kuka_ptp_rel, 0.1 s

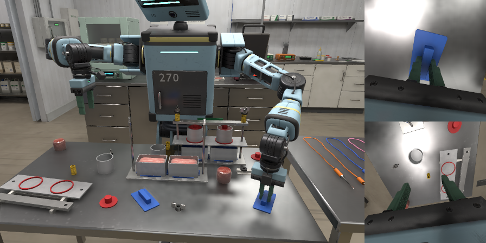R joints 117 69 -104 120 97 -90 -41, 371 -340 307, 0 0 -100, 100 0 0, 69. L joints 77 45 -98 74 80 -63 7, 490 349 21, 0 0 -100, 43 91 0, 17. Torso joints 511. Base. Camera 1234 103 587, -93 -7 -35, -8 100 0

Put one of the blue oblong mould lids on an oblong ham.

R: PTP_REL {A1 0.01, A2 0.05, A3 0.00, A4 0.05, A5 -0.01, A6 0.00, A7 0.00}
L: PTP_REL {A1 0.99, A2 0.87, A3 0.35, A4 1.83, A5 -0.05, A6 -1.28, A7 0.49}
L: GRIP(0.3)
